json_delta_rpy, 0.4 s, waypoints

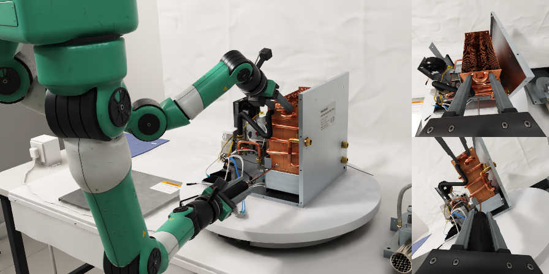R 485 26 178, 97 26 0, 21 -79 -57, 27. L 637 43 358, 79 21 -58, 26 -97 0, 42. Base. Camera -274 -864 689, 56 77 -30, 80 -60 -6

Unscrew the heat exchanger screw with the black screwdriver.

{"right": {"position": {"x": 0.7, "y": 0.2, "z": 1.4}, "rotation": {"roll": 60.3, "pitch": 13.1, "yaw": 7.5}, "grip": 0.00}, "left": {"position": {"x": 1.7, "y": 1.1, "z": 0.0}, "rotation": {"roll": 0.1, "pitch": -0.1, "yaw": -0.1}, "grip": 0.41}}
